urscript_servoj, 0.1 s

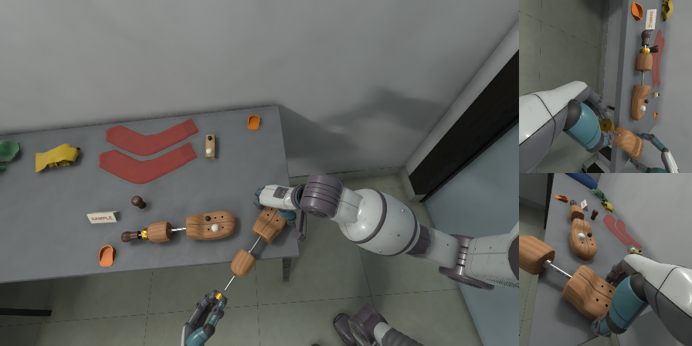R joints 19 17 -23 131 5 -84 16, 509 -77 28, 0 0 -100, 97 26 0, 77, tips 21 7 153, 29 104 154, 6 103 155. L joints 4 72 -35 120 22 5 152, 432 213 28, 24 -97 1, -63 -15 77, 25, tips 21 -36 153, 33 -82 154, 9 -83 154. Torso joints 480. Base. Camera 282 110 813, 41 -27 -87, -67 -74 -8
servoj([0.3310, 0.2948, -0.4055, 2.2868, 0.0838, -1.4653, 0.2760]) # right
rq_move(90) # right
set_thumb([0.021, 0.007, 0.153]) # right
set_index([0.029, 0.104, 0.154]) # right
set_middle([0.006, 0.103, 0.155]) # right
servoj([0.0662, 1.2574, -0.6097, 2.1028, 0.3763, 0.0889, 2.6463]) # left
rq_move(200) # left
set_thumb([0.021, -0.036, 0.153]) # left
set_index([0.033, -0.082, 0.154]) # left
set_middle([0.009, -0.083, 0.154]) # left
set_torso([0.480])
set_base([0.000, 0.000, 0.0000])

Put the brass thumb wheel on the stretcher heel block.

servoj([0.3300, 0.2946, -0.4052, 2.2851, 0.0854, -1.4624, 0.2764]) # right
rq_move(122) # right
set_thumb([0.023, 0.038, 0.151]) # right
set_index([0.030, 0.086, 0.153]) # right
set_middle([0.006, 0.091, 0.153]) # right
servoj([0.0747, 1.2540, -0.6150, 2.1063, 0.3765, 0.0810, 2.6469]) # left
rq_move(232) # left
set_thumb([0.024, -0.064, 0.144]) # left
set_index([0.031, -0.069, 0.150]) # left
set_middle([0.008, -0.069, 0.148]) # left
